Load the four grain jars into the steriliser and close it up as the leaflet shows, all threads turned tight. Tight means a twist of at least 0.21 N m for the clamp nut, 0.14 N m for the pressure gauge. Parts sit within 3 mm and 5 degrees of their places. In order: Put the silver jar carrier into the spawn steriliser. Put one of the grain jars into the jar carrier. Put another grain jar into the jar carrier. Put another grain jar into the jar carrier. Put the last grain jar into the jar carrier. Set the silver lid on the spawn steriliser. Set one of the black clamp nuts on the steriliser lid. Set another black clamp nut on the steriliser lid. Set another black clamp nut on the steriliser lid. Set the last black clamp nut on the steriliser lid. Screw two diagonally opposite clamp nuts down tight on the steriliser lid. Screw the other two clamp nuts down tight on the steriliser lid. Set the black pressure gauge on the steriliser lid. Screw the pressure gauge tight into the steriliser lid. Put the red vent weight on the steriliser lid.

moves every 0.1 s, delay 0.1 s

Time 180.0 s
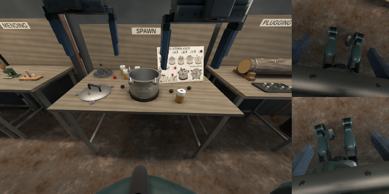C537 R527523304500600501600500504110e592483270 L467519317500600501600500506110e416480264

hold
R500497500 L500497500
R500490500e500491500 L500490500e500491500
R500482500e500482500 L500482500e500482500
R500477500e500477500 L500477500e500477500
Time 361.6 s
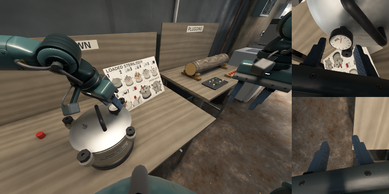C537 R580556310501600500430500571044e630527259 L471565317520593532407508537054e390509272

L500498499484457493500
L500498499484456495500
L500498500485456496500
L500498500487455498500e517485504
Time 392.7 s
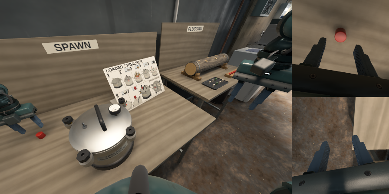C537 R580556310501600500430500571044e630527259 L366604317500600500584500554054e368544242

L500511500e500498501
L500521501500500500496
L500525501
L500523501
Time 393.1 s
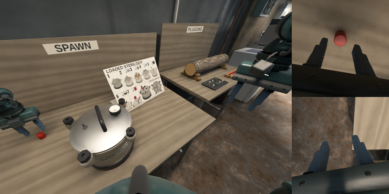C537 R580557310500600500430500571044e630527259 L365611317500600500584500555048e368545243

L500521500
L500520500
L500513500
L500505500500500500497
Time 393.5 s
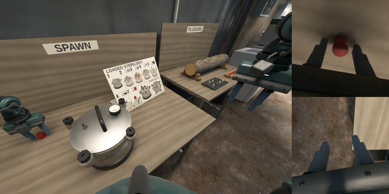C537 R580557310500600500430500571044e630527259 L365620317500600500584500554048e368546245

hold
hold
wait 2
L501499500500500500496
hold
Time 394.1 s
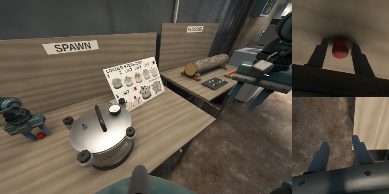C537 R580557310501600500430500571044e630527259 L365620317500600500584500554045e368547245

L500500500500500500496
hold
L500500500500500500496
hold
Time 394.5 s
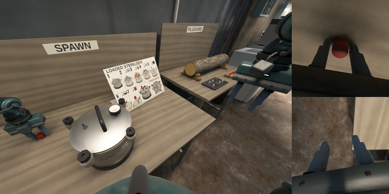C537 R580557310501600500430500571044e630527259 L366620317500600500584500555037e368547245

L500500500500500500496
hold
L500500500500500500496
hold
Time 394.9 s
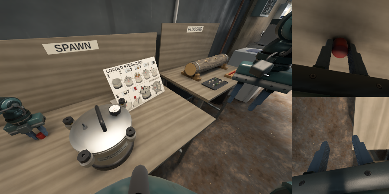C537 R580557310501600500430500571044e630527259 L366620317500600500584500555029e368547245

L500500500500500500496
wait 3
L500485500
L500469500
L502453500
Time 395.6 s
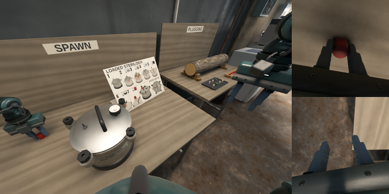C537 R580557310501600500430500571044e630527259 L366618317500600500584500554028e368546244

L505445499
L511441498
L517442496
L527448495
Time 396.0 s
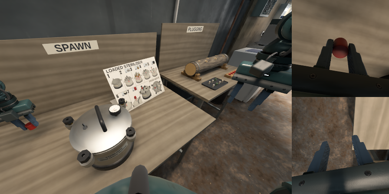C537 R580557310501600500430500571044e630527259 L368596317500600500584500555028e368543242

L536454494
Re499500500 L546465493e502490506
L553474492
L556480492
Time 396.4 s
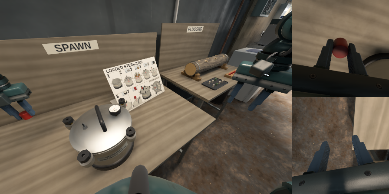C537 R580557310501600500430500571044e630526259 L383577315500600500584500555028e368539243

L557483491
L559483491
L559483491
L559483492e511485527
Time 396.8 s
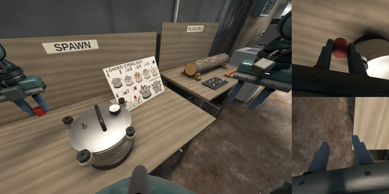C537 R580556310501600500430500571044e630526259 L406568311499600500584500555028e370535249

L558484491e514482529
L559489491e517482531
L557496491
L542509494
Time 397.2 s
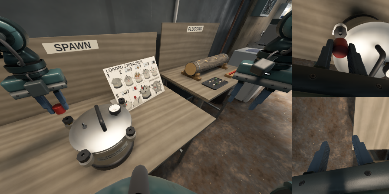C537 R580556310501600500430500571044e630526259 L431562307500600500584500555028e376529262

L526519497
L511516499
L504507500
hold
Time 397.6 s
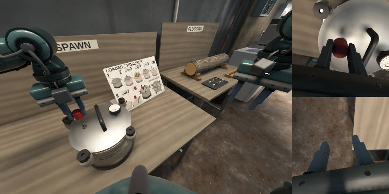C537 R580556310501600500430500571044e630526259 L443567305500600500584500555028e380528269

hold
L504500494500500501500
L507501488
L507503489
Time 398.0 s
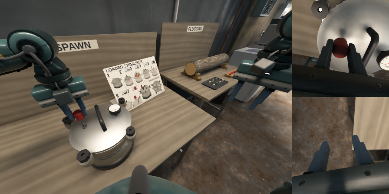C537 R580556310501600500430500571044e630526259 L444567304500600500584500555028e380528269

L504505495
L501507498
L500508499
L500510500
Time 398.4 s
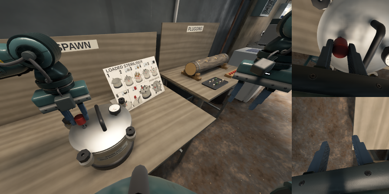C537 R580556310501600500430500571044e630526259 L446569301499600500584501555028e380528269

L500511501
L499512501
L499511500
L499508500
